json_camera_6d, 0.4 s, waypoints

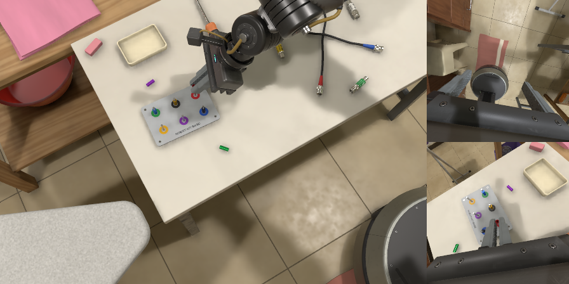R -34 -120 874, -54 34 77, -16 -94 30, 7. L 318 440 612, 2 30 95, -49 -82 28, 110. Camera 1671, -2 -30 -95
{"right": {"position": [-0.034, -0.120, 0.874], "rotation": [-0.823, -0.041, -0.567, -0.162, -0.939, 0.304], "gripper": 0.007}, "left": {"position": [0.318, 0.440, 0.612], "rotation": [-0.870, 0.476, -0.130, -0.493, -0.825, 0.277], "gripper": 0.110}}

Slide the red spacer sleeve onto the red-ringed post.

{"right": {"position": [-0.035, -0.119, 0.876], "rotation": [-0.823, -0.041, -0.567, -0.163, -0.938, 0.305], "gripper": 0.000}, "left": {"position": [0.318, 0.440, 0.612], "rotation": [-0.870, 0.477, -0.130, -0.493, -0.825, 0.277], "gripper": 0.110}}
